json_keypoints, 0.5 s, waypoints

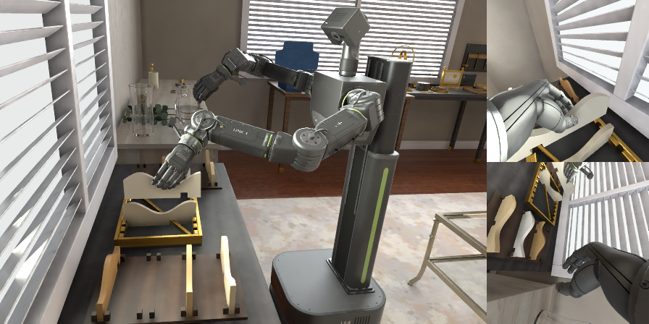R 566 -150 1032, 45 -35 -82, 63 78 1, 26, tips 13 20 105, 18 59 106, 4 58 105, -10 59 103, -23 61 92. L 727 367 919, 58 -3 -81, -17 -98 -8, 7, tips 13 -28 104, 17 -48 105, 3 -47 105, -10 -46 102, -23 -44 92. Base. Camera 696 1287 1331, -20 -91 -36, -98 19 6
{"right": {"points": [512.1, -107.1, 1130.3, 552.1, -167.4, 1031.8, 580.7, -131.7, 1032.2], "thumb": [12.5, 20.2, 105.0], "index": [18.2, 58.8, 105.6], "middle": [3.8, 58.5, 105.3], "ring": [-10.0, 58.6, 102.6], "little": [-22.8, 60.9, 92.0]}, "left": {"points": [657.5, 371.0, 1016.8, 724.7, 353.8, 918.0, 729.3, 380.4, 920.2], "thumb": [12.7, -27.7, 104.3], "index": [17.5, -48.1, 105.0], "middle": [3.2, -46.6, 105.1], "ring": [-10.4, -45.7, 101.8], "little": [-22.6, -43.7, 92.0]}, "base": [0.0, 0.0, 0.000]}

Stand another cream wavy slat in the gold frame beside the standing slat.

{"right": {"points": [511.9, -107.5, 1130.3, 551.9, -167.7, 1031.8, 580.7, -131.9, 1032.3], "thumb": [12.6, 20.0, 105.0], "ring": [-10.0, 58.4, 102.6], "little": [-22.8, 60.3, 92.2]}, "left": {"points": [663.8, 376.4, 998.2, 732.7, 368.2, 899.8, 734.7, 388.1, 901.6], "thumb": [11.2, -42.2, 99.3], "index": [17.1, -40.7, 102.3], "middle": [3.7, -40.0, 101.6], "ring": [-10.7, -45.2, 101.7], "little": [-22.3, -43.7, 91.5]}, "base": [0.1, 0.1, 0.000]}
